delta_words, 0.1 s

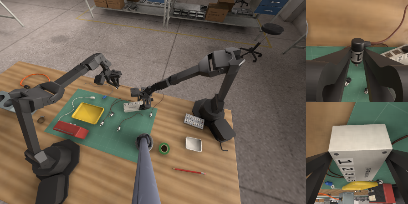R -97 620 332, -55 83 -10, 19 0 -98, 66. L -247 553 440, 22 95 -21, 95 -25 -17, 14. Camera 649, 0 87 49, 100 0 0

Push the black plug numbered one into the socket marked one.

R right 5 down 1 away 1 tipleft 4 L right 13 down 4 away 3 ccw 2 close 10
